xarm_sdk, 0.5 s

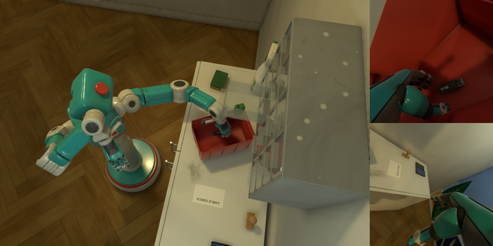R 299 24 307, 0 0 -100, 100 0 0, 63, tips 10 -8 81, 14 69 82, 3 70 83, -8 70 80, -19 69 68. L 335 431 43, -28 8 -96, -96 -3 28, 40, tips 10 -6 82, 14 -56 83, 3 -55 82, -8 -55 80, -18 -57 72. Camera 616 81 1137, -33 20 -92, 54 84 -1
right.set_servo_cartesian([299.5, 23.7, 307.1, -179.9, 0.1, 90.0])
right.set_gripper_position(850)
right.move_thumb(9.8, -7.6, 81.3)
right.move_index(13.9, 69.4, 82.1)
right.move_middle(2.6, 69.8, 82.7)
right.move_ring(-8.3, 70.1, 80.3)
right.move_little(-18.6, 68.6, 67.6)
left.set_servo_cartesian([334.6, 431.3, 42.6, 163.8, 5.0, -89.7])
left.set_gripper_position(530)
left.move_thumb(10.3, -5.8, 82.1)
left.move_index(13.8, -55.6, 83.0)
left.move_middle(2.8, -54.8, 82.2)
left.move_ring(-8.5, -55.4, 80.2)
left.move_little(-17.9, -56.8, 72.4)

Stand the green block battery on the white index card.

right.set_servo_cartesian([299.5, 23.7, 307.1, -179.9, 0.0, 90.0])
left.set_servo_cartesian([341.7, 432.6, 95.9, 168.1, 3.4, -81.5])
left.set_gripper_position(522)
left.move_thumb(10.3, -6.8, 82.1)
left.move_index(13.7, -55.5, 83.0)
left.move_middle(2.8, -54.8, 82.1)
left.move_ring(-8.4, -55.6, 80.3)
left.move_little(-17.8, -56.9, 72.4)
